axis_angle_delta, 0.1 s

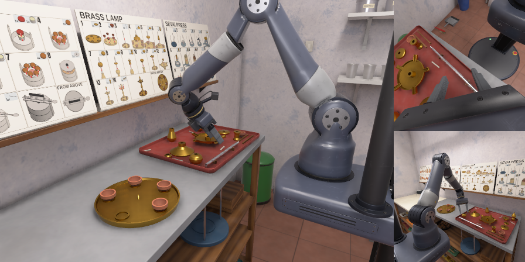R 424 8 101, -33 -51 -80, -84 54 0, 58. Base. Camera 1 829 427, 49 -81 -31, -85 -52 0

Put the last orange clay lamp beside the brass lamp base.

position: 0.6 -6.0 -0.6; rotation: 0.07 -0.07 -1.00 15.0
base: 0.0 0.0 0.0
